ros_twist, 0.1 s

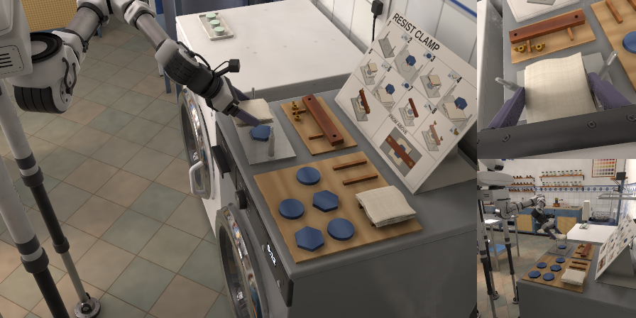R 713 -54 97, 73 -6 -68, -9 -100 -1, 95. Base. Camera 352 -1051 848, 24 72 -65, 94 -33 -2

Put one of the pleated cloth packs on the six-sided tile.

twist: {linear: {x: 0.003, y: -0.001, z: -0.007}, angular: {x: -0.01, y: -0.01, z: -0.09}}
gripper: {position: 0.082}
cmd_vel: {linear: {x: 0.000, y: 0.000}, angular: {z: 0.00}}
